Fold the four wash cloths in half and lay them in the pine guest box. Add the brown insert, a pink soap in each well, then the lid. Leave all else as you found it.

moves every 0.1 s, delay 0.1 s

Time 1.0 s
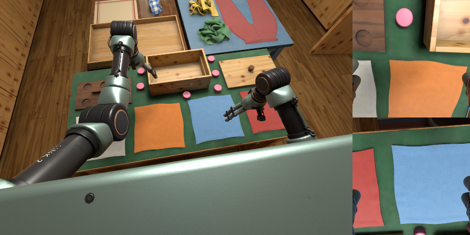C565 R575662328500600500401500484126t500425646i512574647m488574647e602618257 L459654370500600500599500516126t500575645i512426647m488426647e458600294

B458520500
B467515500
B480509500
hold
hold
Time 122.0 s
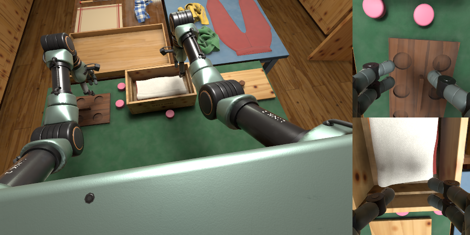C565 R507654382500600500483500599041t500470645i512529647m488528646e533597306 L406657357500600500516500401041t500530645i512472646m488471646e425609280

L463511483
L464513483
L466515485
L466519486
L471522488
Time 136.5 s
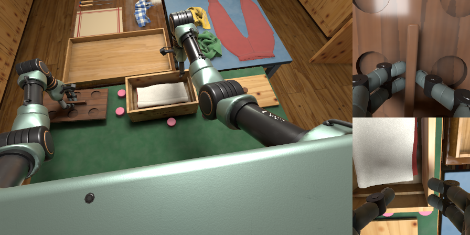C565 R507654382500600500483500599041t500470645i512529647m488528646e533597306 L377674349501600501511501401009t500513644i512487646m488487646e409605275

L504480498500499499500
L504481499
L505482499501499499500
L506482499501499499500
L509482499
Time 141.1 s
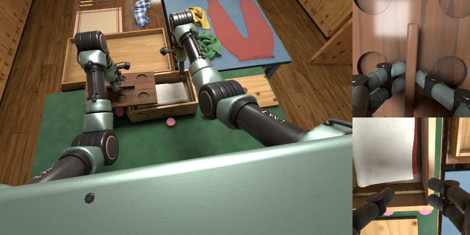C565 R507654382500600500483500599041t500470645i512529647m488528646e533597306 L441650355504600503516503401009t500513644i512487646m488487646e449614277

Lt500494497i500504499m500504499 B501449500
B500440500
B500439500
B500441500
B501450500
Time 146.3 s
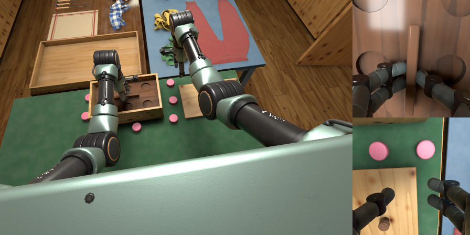C565 R507654382500600500483500599041t500470645i512529647m488528646e533597307 L442670356500600500516500401008t500513644i512488646m488488646e449615276

L501504499
hold
L501504499t500496499i500503499m500503499
L501502499t500499500i500501500m500501500
L501501499t500501500i500499500m500499500
L501500498t500502500i500498500m500498500
Lt500503500i500496500m500496500
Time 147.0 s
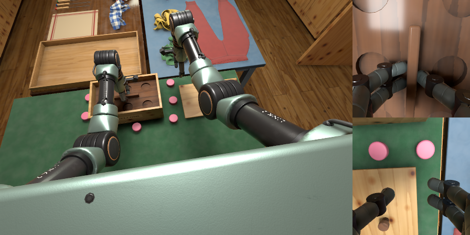C565 R507654382500600500483500599041t500470645i512529647m488528646e533597306 L442670356500600500516500401011t500515645i512487646m488487646e449615276

Lt500504500i500495500m500495500
Lt500512500i500487500m500487500
Lt500520500i500480500m500480500
Lt500520501i500479501m500479501
Lt500514500
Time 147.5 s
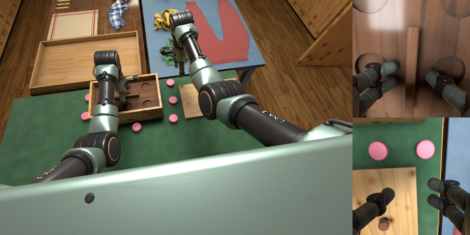C565 R507654382500600500483500599041t500470645i512529647m488528646e533597306 L442670355500600500516500401043t500531645i512471646m488471646e449615276

Lt500507500
hold
L500497499
L499488499
L498479499
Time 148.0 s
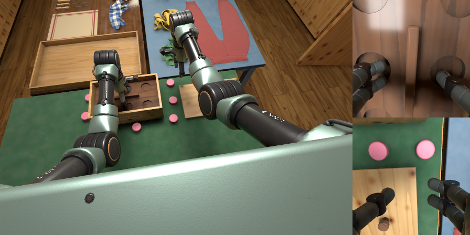C565 R507654382500600500483500599041t500470645i512529647m488528646e533597306 L442670355500600500516500401063t500541645i512460647m488461647e449615276

L496472498
L493473496
L487481495500500499500
L481491493
L473496491500500498500
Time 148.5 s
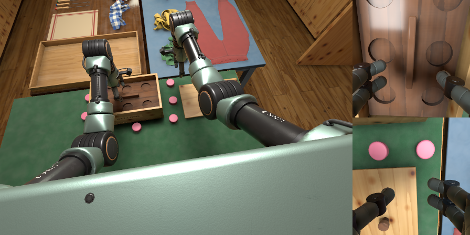C565 R506654382500600500483500599041t500470645i512529647m488528646e532597306 L438658354500600500516500401064t500541645i512460647m488460647e448615276

L467497489500500498500
L461498488500499498500
L459498487500500498500
L459499486500500498500
L460500486500500498500
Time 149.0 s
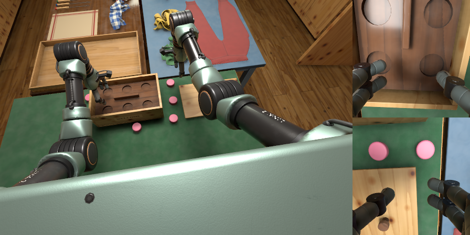C565 R507654382500600500483500599041t500470645i512529647m488528646e533597306 L420656349504600500516500401064t500541645i512460647m488460647e433617272

L462501486
L462502485
L462504484
L464508484
L468511485
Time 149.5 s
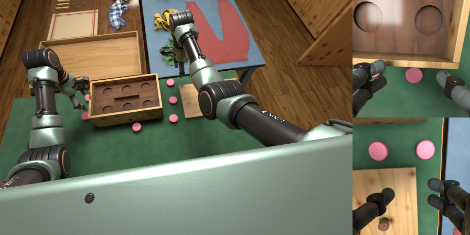C565 R507654382500600500483500599041t500470645i512529647m488528646e533597306 L400657342505600500517500401064t500541645i512460647m488460647e416616266

L476515489
L485522493
L492527496501500500500
L498524499
L500519499
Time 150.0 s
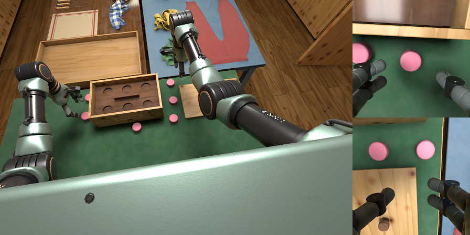C565 R507654382500600500483500599041t500470645i512529647m488528646e533597306 L391666338506600501517500401064t500541645i512460647m488460647e410615261

L501511499
hold
hold
hold
L500504499
L499509499
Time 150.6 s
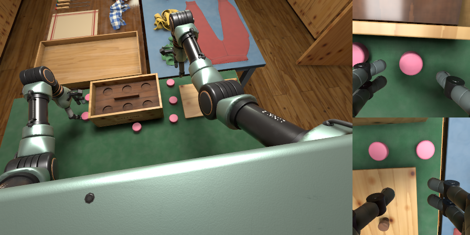C565 R507654382500600500483500599041t500470645i512529647m488528646e533597306 L390671338506600501517500401064t500541645i512460647m488460647e410615260

L498515498
L497518498
L498520498
L500520499500500500500
L501520500
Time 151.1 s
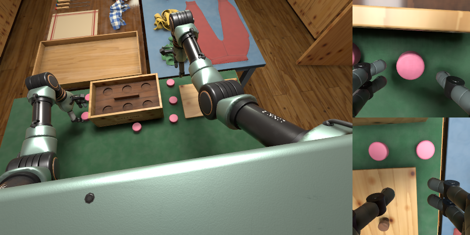C565 R507654382500600500483500599041t500470645i512529647m488528646e533597306 L389680337506600501517500401064t500541645i512460647m488460647e411616261

L501519500
L501516499
L501511499
L500505499
hold
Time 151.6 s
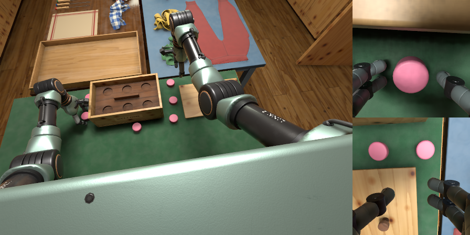C565 R507654382500600500483500599041t500470645i512529647m488528646e533597306 L389688337506600501517500401064t500541645i512460647m488460647e413615263

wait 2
Lt500496500i500504499m500504499
Lt500495500i500505499m500505499
R501500499 Lt500495500i500505500m500505500
Lt500495500i500505500m500505500
Lt500495500i500505500m500505500
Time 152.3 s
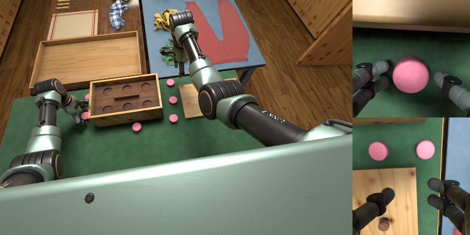C565 R507654382500600500483500599041t500470645i512529647m488528646e533597306 L389688337506600501517500401055t500537645i512465646m488465646e413615263

Lt500495500i500505500m500505500
Lt500495500i500505500m500505500
Lt500495500i500505500m500505500
Lt500495500i500505500m500505500
Lt500495500i500505500m500505500
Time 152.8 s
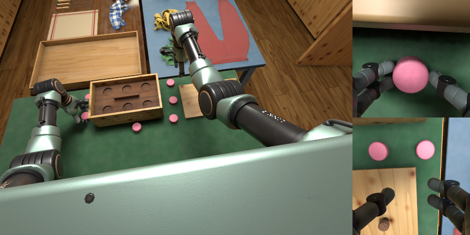C565 R507654382500600500483500599041t500470645i512529647m488528646e533597306 L389688337506600501517500401041t500529645i512472646m488472646e413615263

Lt500499500i500500501m500500501
Lt500497499i500502499m500502499
L501501499t500494499i500504499m500504499
hold
Lt500494498i500505499m500505499
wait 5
L502501500
hold
hold
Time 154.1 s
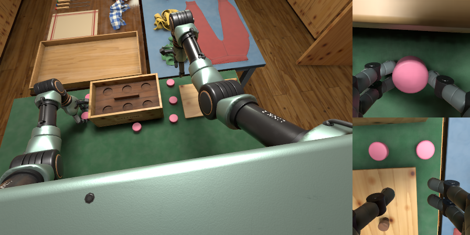C565 R507654382500600500483500599041t500470645i512529647m488528646e533597306 L389688337506600501517500401036t500527645i512474647m488474647e413615263

hold
L500493499
L500484499
L499474499
L500471499
L500469499
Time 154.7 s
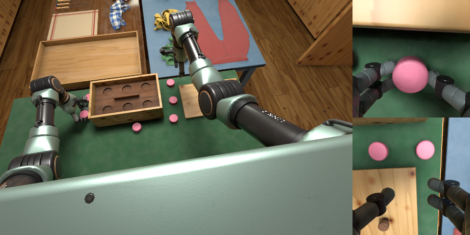C565 R507654382500600500483500599041t500470645i512529647m488528646e533597306 L389682337506600501517500401037t500527645i512474647m488474646e412616261

L501472499500499500500
L501475499500494500500
L502478499500488500500
L503480499499485500500
L504480500500484500500
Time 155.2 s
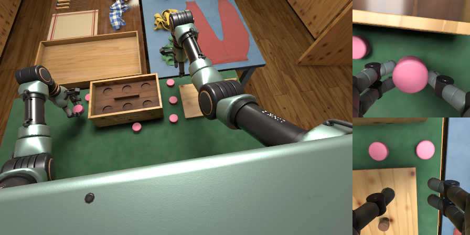C565 R507654382500600500483500599041t500470645i512529647m488528646e533597306 L389668337505600502525500403036t500527645i512474647m488474646e409615260

L505482500500483500500
L506485499500483500500
L507489499500484500500
L507493500500484500500
L509496500500483500500
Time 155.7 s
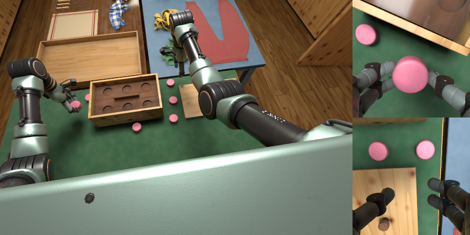C565 R507654382500600500483500599041t500470645i512529647m488528646e533597306 L391660338505600503551500414036t500527645i512474647m488474646e408615259

L510498500500484500500
L512499500500484500500
L514500500500484500500
L515500500500483500500
L516499500500483500500
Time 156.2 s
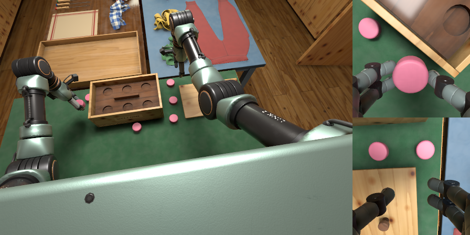C565 R507654382500600500483500599041t500470645i512529647m488528646e533597306 L396659338504600504574500433036t500527645i512474647m488474646e411616259

L518499500500484500500
L518500500500484500500
L520500500500484500500
L519500500500484500500
L519500500500484500500
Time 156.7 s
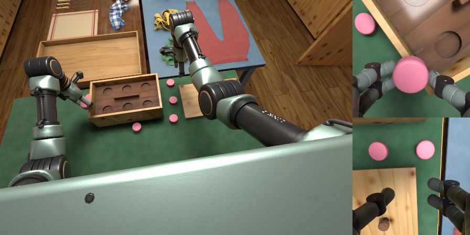C565 R507654382500600500483500599041t500470645i512529647m488528646e533597306 L404658339502600505590500457036t500527645i512474647m488474646e418619259

L519500500500483500500
L519500499500484500500
L519500499500484500500
L517500499500484500500
L516501500500483500500
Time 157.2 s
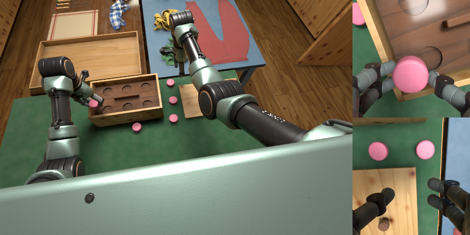C565 R507654382500600500483500599041t500470645i512529647m488528646e533597306 L414658339501600505599500485036t500527645i512474647m488474646e426622260

L515507499500484500500
L514512499500485500500
L510513499500487500500
L508511499500491500500
L504506499
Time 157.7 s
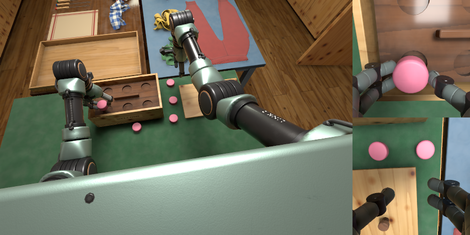C565 R507654382500600500483500599041t500470645i512529647m488528646e533597306 L421662339500600505599500513036t500527645i512474647m488474646e433623259

L502503499501498500500
hold
L500500498500500500500
hold
hold
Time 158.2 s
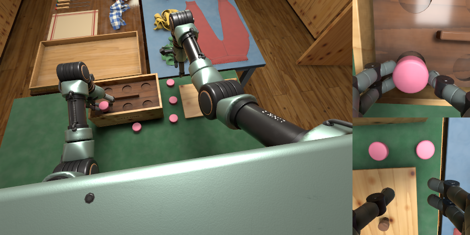C565 R507654382500600500483500599041t500470645i512529647m488528646e533597306 L421663339499600506599500517036t500527645i512474647m488474646e434624259

L501505499
L501510499
L502513499
L501512499
L501512499
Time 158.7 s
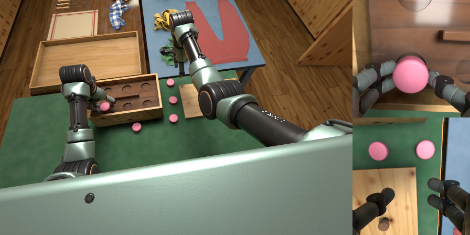C565 R507654382500600500483500599041t500470645i512529647m488528646e533597306 L422667339499600505599500516036t500527645i512474647m488474646e435624258

L501512499
hold
L501503499
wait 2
Lt500497500i500502500m500502500
Lt500499500i500501500m500500501
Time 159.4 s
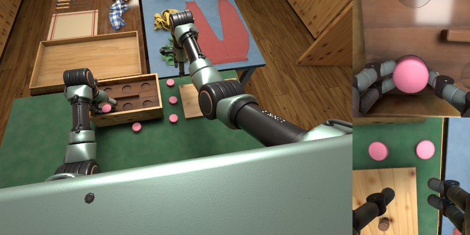C565 R507654382500600500483500599041t500470645i512529647m488528646e533597306 L422671339499600505599500516036t500527645i512474647m488474646e435624257

Lt500501500i500499500m500498500
Lt500503500i500497500m500497500
Lt500504500i500496500m500495500
hold
Lt500501500m500495500
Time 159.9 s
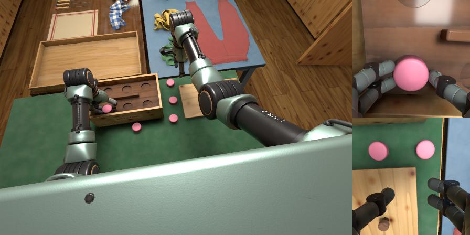C565 R507654382500600500483500599041t500470645i512529647m488528646e533597306 L422671339499600505599500516042t500531646i512471647m488473646e435624257

Lm500495500
Lm500495501
Lm500495501
hold
L500501499
L500497499
L500489499
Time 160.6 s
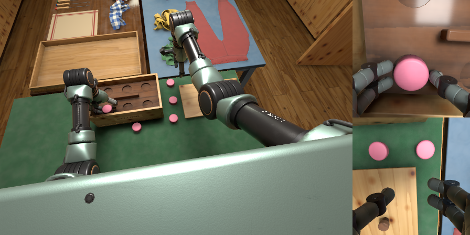C565 R506654382500600500483500599041t500470645i512529647m488528646e533597307 L422671339499600505599500517046t500532646i512469647m488469646e435624258

L500482499m500499500
L500480499i500499500m500501500
L500480499t500501500
L501480500m500502500
L501484499
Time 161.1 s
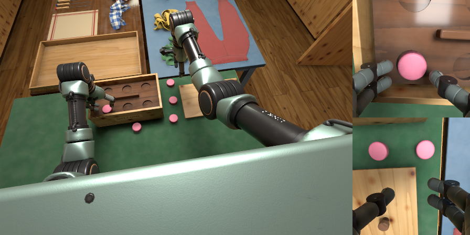C565 R507654382500600500483500599041t500470645i512529647m488528646e533597306 L421662339499600506599500516047t500532646i512469647m488467647e434624259

hold
hold
hold
hold
L501508500t500498500i500502500m500502500
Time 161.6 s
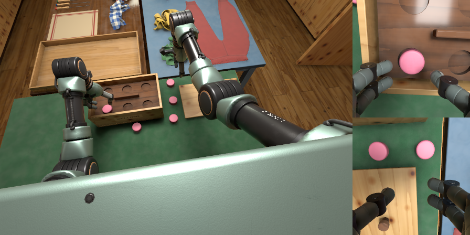C565 R507654382500600500483500599041t500470645i512529647m488528646e533597306 L422658339499600506599500516047t500533646i512469647m488469647e434623260

L501516500t500494499i500505499m500505499
L501521499t500498500i500502500m500502500
L501521499
L501521499
L501520499
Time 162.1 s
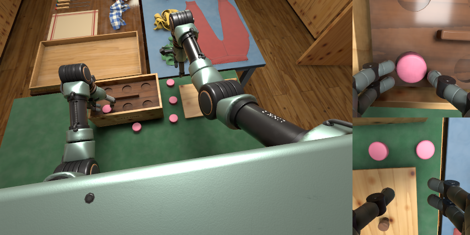C565 R507654382500600500483500599041t500470645i512529647m488528646e533597306 L422665339499600505599500516041t500530645i512471647m488471647e435624258

L500513499
hold
hold
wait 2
L499501500
L498501499
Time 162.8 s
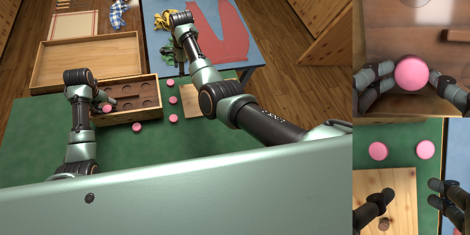C565 R506654382500600500483500599041t500470645i512529647m488528646e533597307 L422671339499600505599500517042t500530645i512471647m488471647e435624258

Lm500499500
L498501499
L498501499
hold
Lm500497500
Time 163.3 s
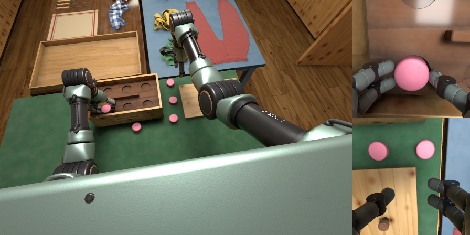C565 R507654382500600500483500599041t500470645i512529647m488528646e533597307 L420671339499600505599500517042t500530645i512471647m488472646e434624257

hold
Lm500497501
Lt500502500i500498500m500495501
hold
Lt500502500i500498500m500495501
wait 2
Lm500496500
hold
L501500499
L502497500
L502492500m500500501
L501487500m500502500
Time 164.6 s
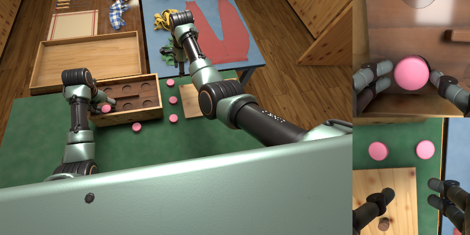C565 R507654382500600500483500599041t500470645i512529647m488528646e533597306 L421670339499600505599500516048t500532645i512469647m488466647e434624257

L500482500m500503500
L500479501
L500479501
L500484500
L500492500
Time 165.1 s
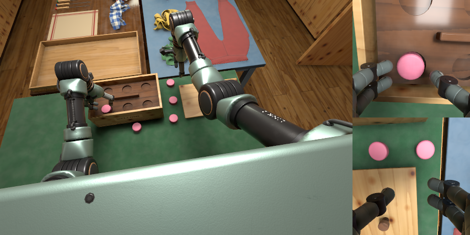C565 R507654382500600500483500599041t500470645i512529647m488528646e533597306 L421661339499600506599500516047t500532645i512469647m488468647e434623260

hold
hold
hold
B504501500
B514502500
B526502500
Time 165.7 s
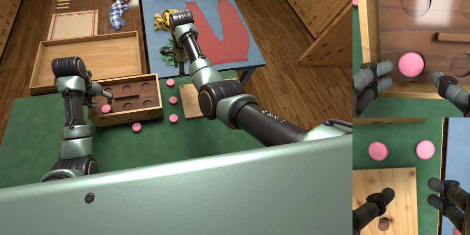C565 R506654382500600500483500599041t500470645i512529647m488528646e533597307 L421659340499600506599500516047t500532645i512469647m488468647e433623261

B532502500
B527502500
L501501500 B515501500
hold
hold
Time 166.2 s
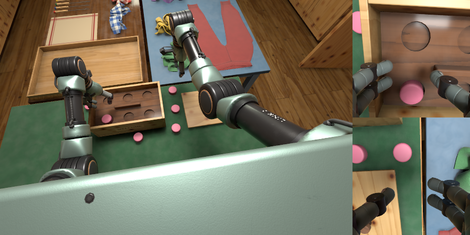C566 R507655381500600499484501599041t500470645i512529647m488528646e533597303 L421660338500600505599500516047t500532645i512469647m488468647e434623257

hold
hold
hold
hold
hold
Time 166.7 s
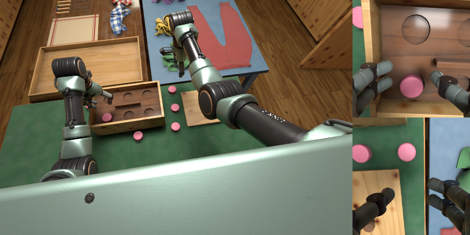C565 R506654382500600500483500599041t500470645i512529647m488528646e533597307 L421659340499600506599500517047t500532645i512469647m488468647e433623261

hold
hold
hold
L498501501500504500500t500508500i500492500m500493500
L495501502500508500500
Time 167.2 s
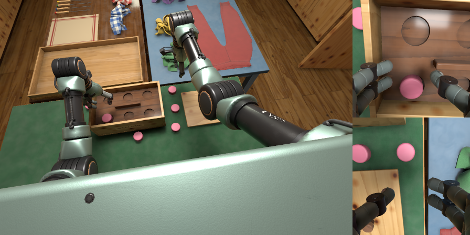C565 R506654382500600500483500599041t500470645i512529647m488528646e533597307 L421659340499600506599500516047t500532645i512469647m488468647e433623261

L491500501500512500500
L489500500500515500500
L489500500500517500500
L489500501500517500500
L489500502500517500500
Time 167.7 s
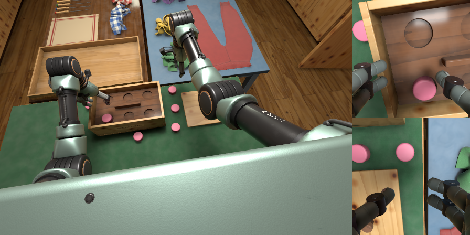C565 R507654382500600500483500599041t500470645i512529647m488528646e533597306 L416659340501600505600500494062t500540645i512461647m488461647e429622261

L488500503500518500500
L488500503500517501500
L489501503500517501500
L489500503500517500500
L489500503500517500500
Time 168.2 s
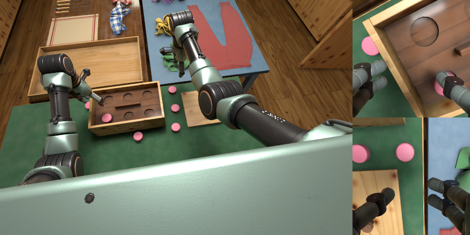C565 R507654382500600500483500599041t500470645i512529647m488528646e533597306 L410659342502600505594500465062t500540645i512461647m488461647e424620263

L489500504500517500500
L488501504500517500500
L489500504500517500500
L490500503500517500500
L489500504500517501500
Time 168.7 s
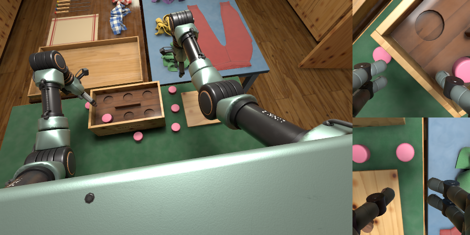C565 R507654382500600500483500599041t500470645i512529647m488528646e533597306 L404659344503600503579500438062t500540645i512461647m488461647e419617265

L489500505500517501500
L489501505500517500500
L488501505500517500500
L487502506500517500500
L486503507500517500500
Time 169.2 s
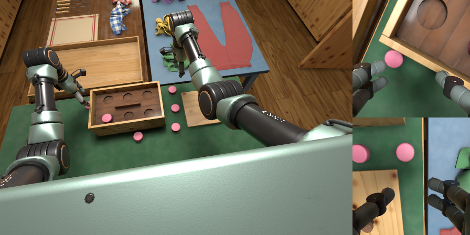C565 R507654382500600500483500599041t500470645i512529647m488528646e533597306 L398659347504600502557499418062t500540645i512461647m488461647e416613269

L486505508501517500500
L487506507501517500500
L490508506500517501500
L493509506500517501500
L497516504500512500500
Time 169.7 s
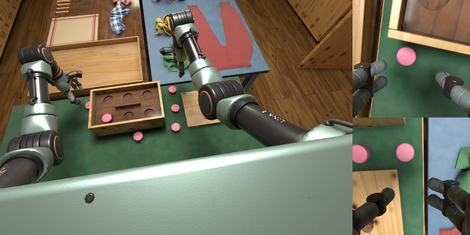C565 R507654382500600500483500599041t500470645i512529647m488528646e533597306 L391662351504600501529499404062t500540645i512461647m488461647e413609274

L499521503501508500500
L500524501
L501520500
L501512499
L501505499
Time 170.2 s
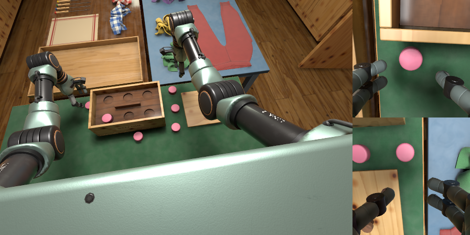C565 R507654382500600500483500599041t500470645i512529647m488528646e533597306 L390671353505600501516500401062t500540645i512461647m488461647e414607277

hold
hold
L501505499
L501511499
L501517499
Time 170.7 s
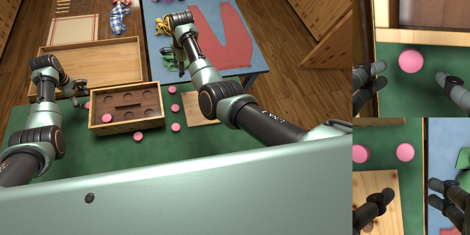C565 R507654382500600500483500599041t500470645i512529647m488528646e533597306 L390674353504600501516500401062t500540645i512461647m488461647e414607277

L501521499
L501523498
L501522498
L501518499
L501513499
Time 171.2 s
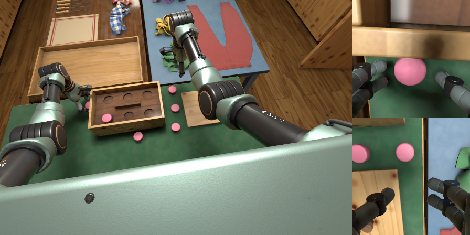C565 R507654382500600500483500599041t500470645i512529647m488528646e533597306 L390685352504600501517500401062t500540645i512461647m488461647e415605280

hold
L501502499
hold
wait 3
Lt500495500i500505500m500505500
hold
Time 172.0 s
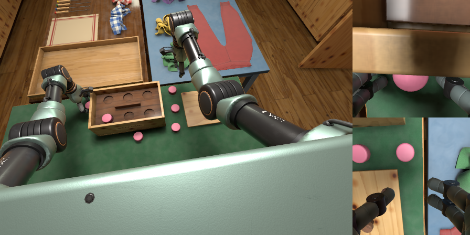C565 R507654382500600500483500599041t500470645i512529647m488528646e533597306 L390687352504600501517500401062t500540645i512461647m488461647e416604281

Lt500495500i500505500m500505500
Lt500495500i500505500m500505500
Lt500495500i500505500m500505500
Lt500495500i500505500m500505500
Lt500495500i500505500m500506500
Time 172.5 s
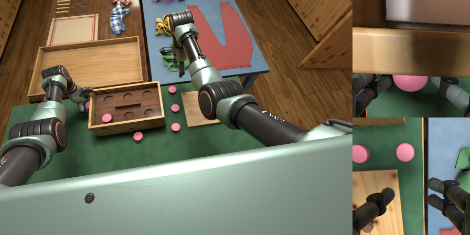C565 R507654382500600500483500599041t500470645i512529647m488528646e533597306 L390687352504600501517500401047t500533646i512468647m488468647e416604281

Lt500495500i500505500m500506500
Lt500495500i500505500m500506500
Lt500499500i500501500m500506500
Lt500497499i500502499m500502499
Lt500493498i500505498m500504498
hold
